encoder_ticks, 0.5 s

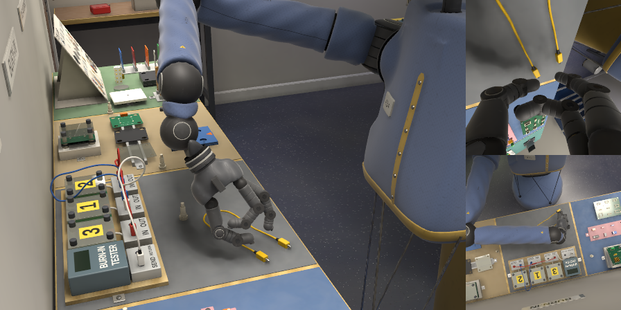R joints 106 20 -106 113 -52 39 9, 518 132 61, -51 29 -81, -86 -14 49, 0, tips 0 -18 170, 15 31 178, -15 -25 119. Torso joints 567. Base. Camera 722 1133 720, -15 -89 -42, -98 18 -4
3259,2274,844,3331,1462,2496,2151,0,0,-18,170,15,31,178,-15,-25,119,567,0,0,2048

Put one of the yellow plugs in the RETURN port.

3238,2266,839,3326,1468,2473,2154,0,0,-19,170,15,31,178,-15,-25,119,567,0,0,2048
